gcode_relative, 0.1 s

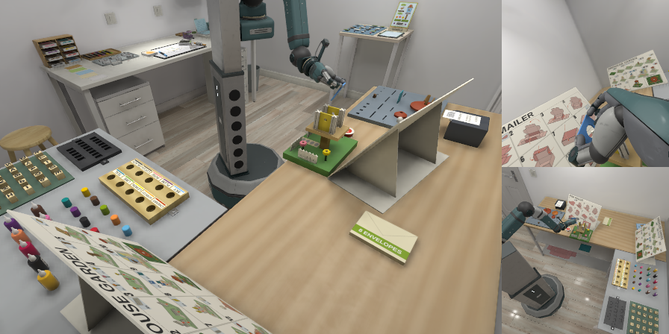R 103 -713 1025, 57 -75 -34, -74 -65 17, 26, tips 16 19 107, 16 75 108, 6 45 65. Base. Camera -473 -1398 1357, 26 74 -62, 94 -35 -2

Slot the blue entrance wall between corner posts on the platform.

G91 G1 X-10.4 Y-2.7 Z3.9 A-1.8 B-3.1 C-1.0 S10.7
